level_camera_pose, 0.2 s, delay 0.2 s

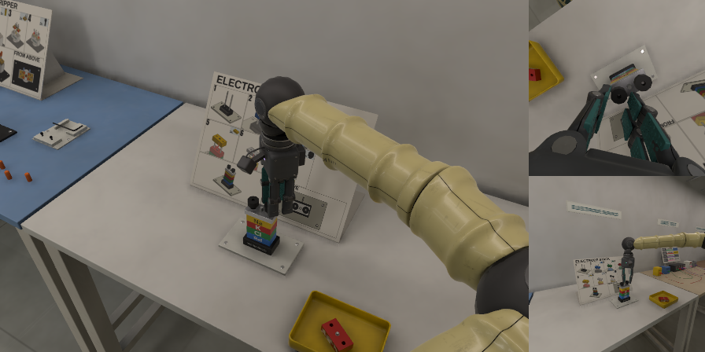R 29 599 637, 0 100 0, -29 0 96, 31. Base. Camera 744, 0 64 77, 100 -1 0
R507650409500600500471500596031 B500500500

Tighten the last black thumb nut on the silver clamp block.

R507650410500600500457500590000
